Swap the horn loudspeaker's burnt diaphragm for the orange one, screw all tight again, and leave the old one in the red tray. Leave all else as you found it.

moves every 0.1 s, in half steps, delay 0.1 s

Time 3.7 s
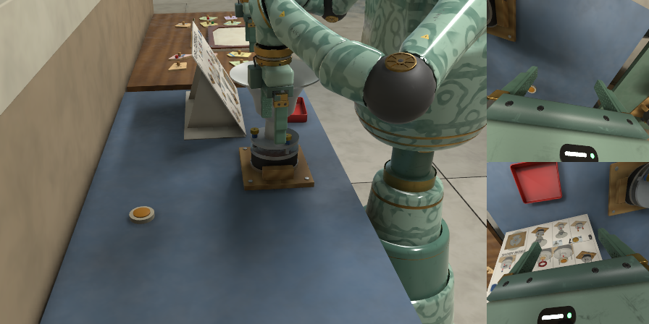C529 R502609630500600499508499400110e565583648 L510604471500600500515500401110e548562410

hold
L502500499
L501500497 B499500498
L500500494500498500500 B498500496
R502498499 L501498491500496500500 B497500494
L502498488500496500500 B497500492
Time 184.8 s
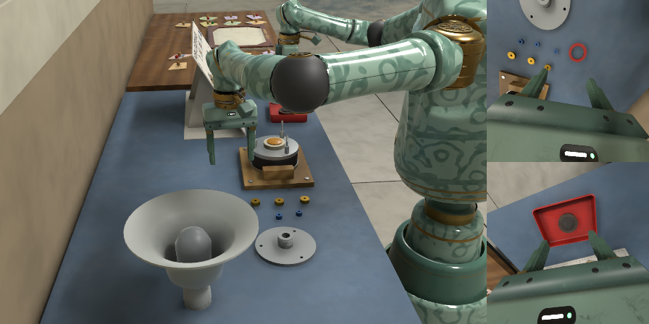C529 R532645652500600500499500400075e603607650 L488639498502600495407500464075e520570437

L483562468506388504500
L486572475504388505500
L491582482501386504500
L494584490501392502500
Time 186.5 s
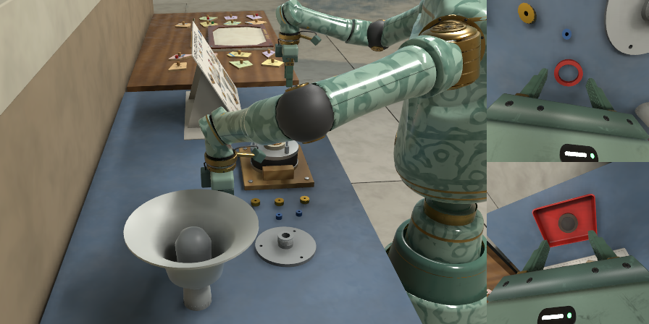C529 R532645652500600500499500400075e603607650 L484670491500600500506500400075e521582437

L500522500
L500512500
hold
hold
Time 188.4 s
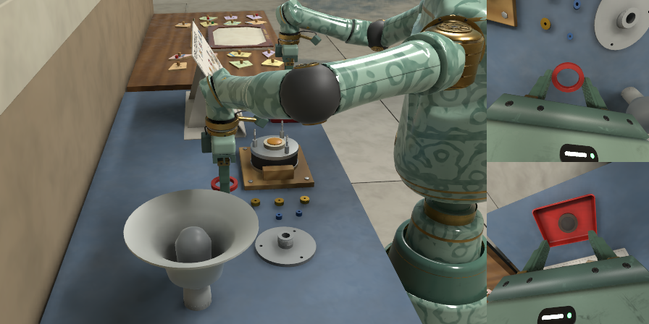C529 R532645652500600500499500400075e603607650 L487642496500600500506500400058e521568435

L550462605
L557488617
L559496621
L560498618
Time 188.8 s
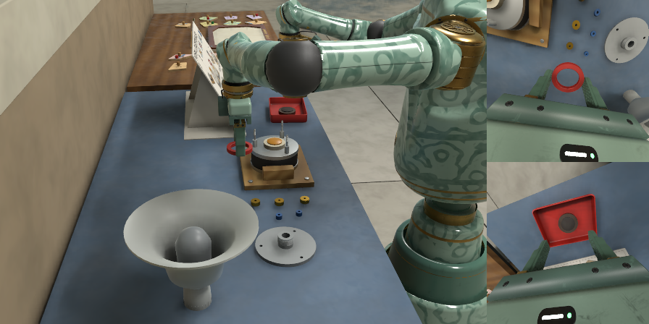C529 R532645652500600500499500400075e603607650 L497635517500600499506499400058e514564451

L560498618
L559500621
L558502619
L554516610
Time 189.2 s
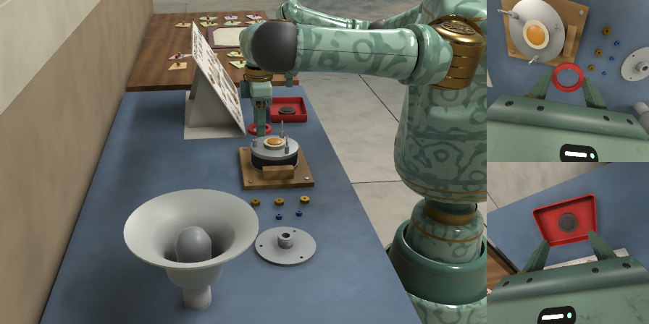C529 R532645652500600500499500400075e603607650 L509635542500600499506499400058e511562475

L546530594
L527542558
L511544522
L501542502
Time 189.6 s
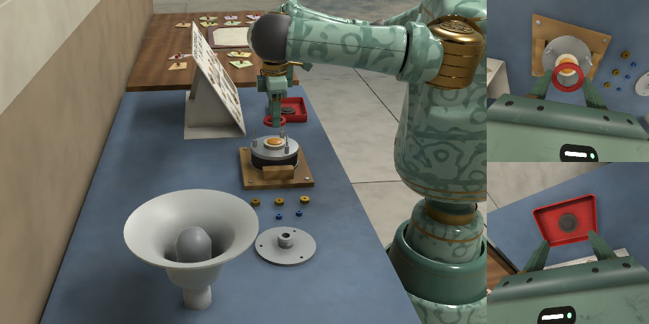C529 R532645652500600500499500400075e603607650 L517641558500600500506500400058e512567489

L499534498
L500520500
hold
hold
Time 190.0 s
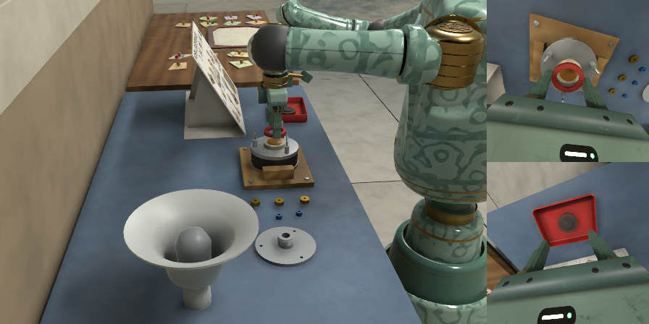C529 R532645652500600500499500400075e603607650 L517647559500600500506500400058e512570489

hold
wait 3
L499506496
L498514494
L499520496
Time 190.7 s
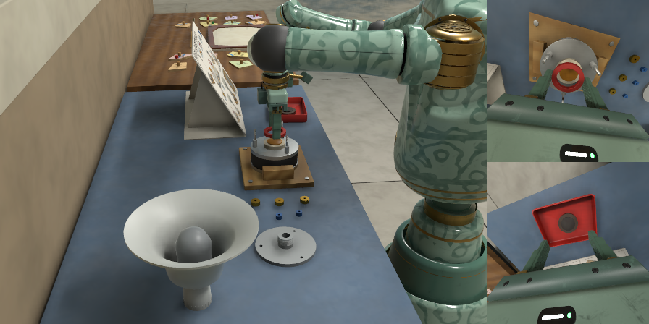C529 R532645652500600500499500400075e603607650 L517648558500600500506500400058e512571488

L499520498
L500520500
L502516499
L502510499
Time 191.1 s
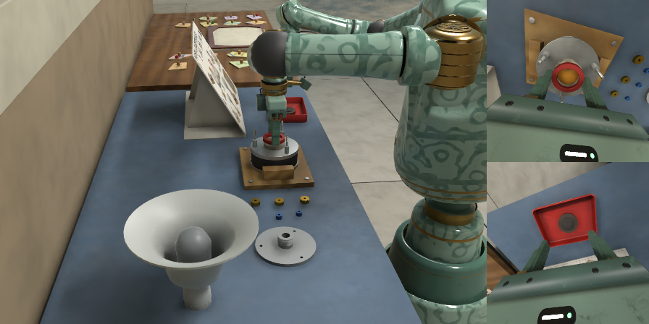C529 R532645652500600500499500400075e603607650 L517653558500600500506500400058e512574489

L500504500500500500517
hold
hold
hold
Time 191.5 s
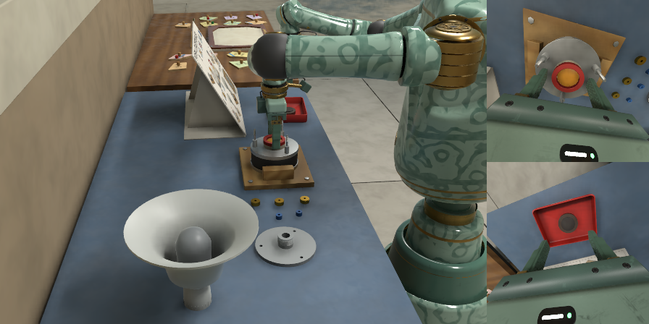C529 R532645652500600500499500400075e603607650 L516654558500600500506500400075e512574489

hold
hold
hold
L501482497
L502462499
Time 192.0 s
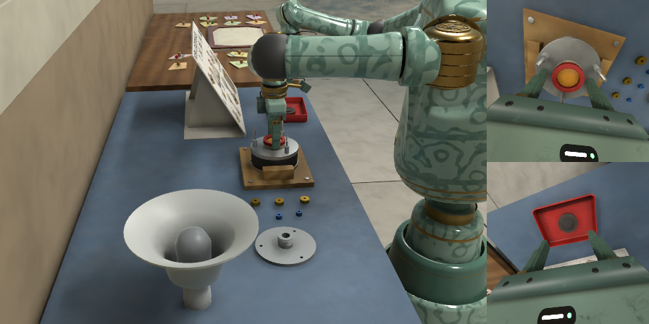C529 R532645652500600500499500400075e603607650 L517653558500600500506500400075e512573489

L502442499
L502434495
L502436467
L502446435500500500471
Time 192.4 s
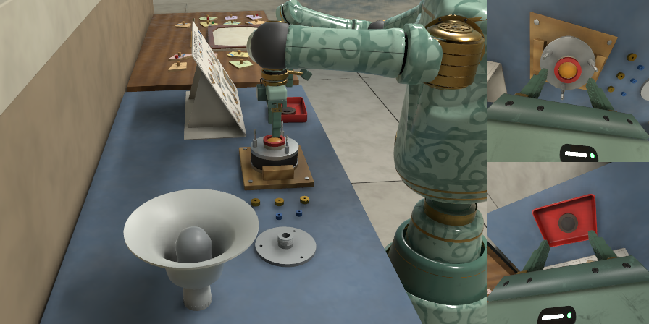C529 R532645652500600500499500400075e603607650 L517642557500600500506500400075e511565485

L503466400
L503486378
L504498369
L505500367
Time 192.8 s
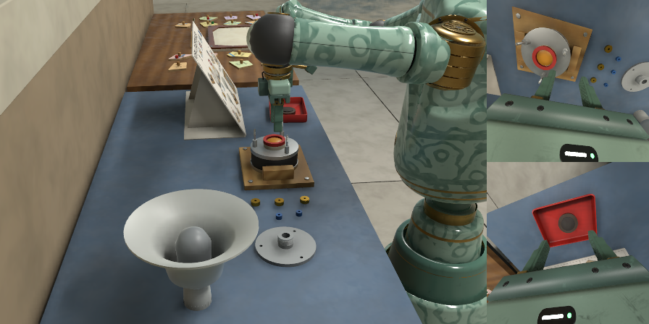C529 R532645652500600500499500400075e603607650 L517635536500600501506501400046e512561461

L504500365
L504502365
L504502365
L505502367
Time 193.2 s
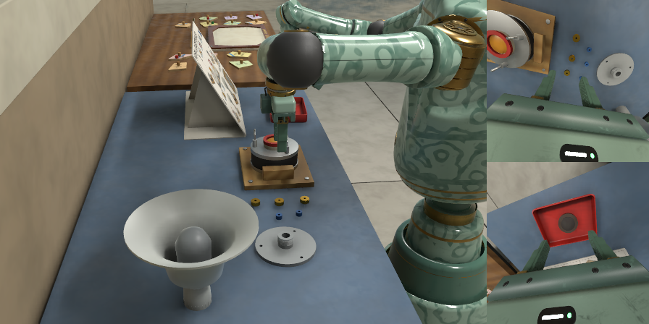C529 R532645652500600500499500400075e603607650 L517635508500600501506501400046e522563433

L505504367
L505514371
L502546387
L503580410
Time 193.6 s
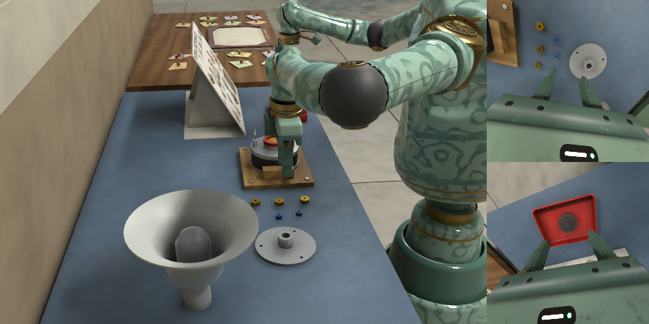C529 R532645652500600500499500400075e603607650 L518637482500600502506502400046e542569412

L500604442
L499610466
L500588485
L501558493499500503500
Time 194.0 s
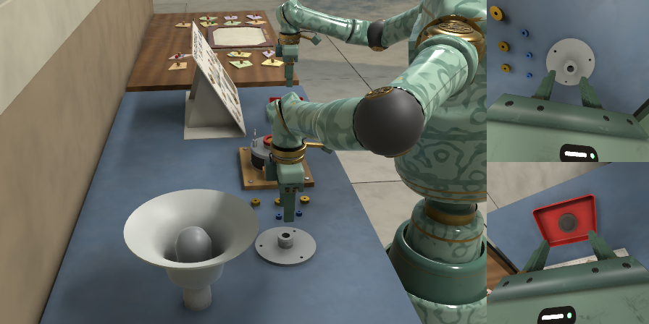C529 R532645652500600500499500400075e603607650 L518658471501600501506501400046e544574410

L502528499
hold
L500500500
hold
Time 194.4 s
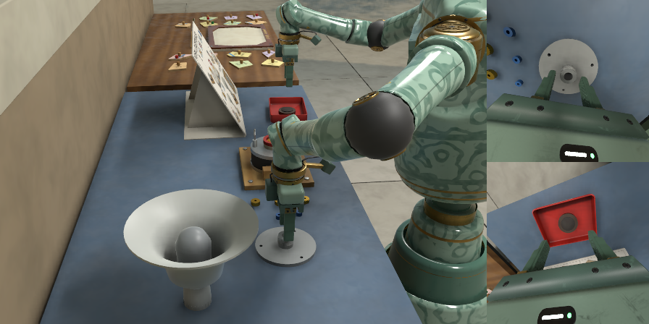C529 R532645652500600500499500400075e603607650 L518664471500600500506500400046e543575411

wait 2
L499506498
L499516498
L499524498
L499526498e487500510
